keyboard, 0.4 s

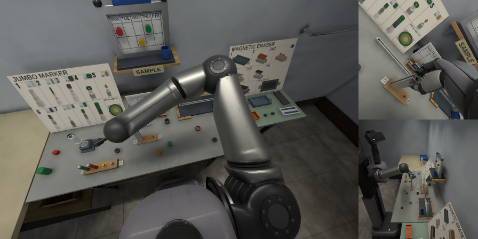R -201 470 236, 0 100 0, -22 0 97, 12, tips 12 26 104, 20 51 106, 5 52 105, -8 34 50. Base. Head -12 59. Camera 1410, 0 86 52, 100 0 0

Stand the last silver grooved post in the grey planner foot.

> a1 r24 x12 ring 0 1 -1
